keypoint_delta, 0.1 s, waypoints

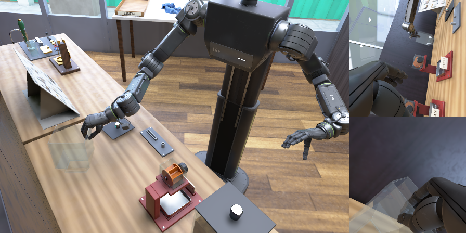R -302 683 669, -43 89 -15, -84 -45 -30, 0, tips 14 34 104, 16 45 105, 5 42 105, -8 34 49, -17 32 46. L 473 660 607, -47 69 -55, 88 45 -17, 81, tips 13 10 103, 18 -89 104, 3 -90 105, -11 -90 102, -24 -88 86. Camera 880, 3 64 76, 100 -5 0

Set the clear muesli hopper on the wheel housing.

R500498500500501500500501500t504531481i501485492m499485490r500499500l501500500 L502501500498500500499499500
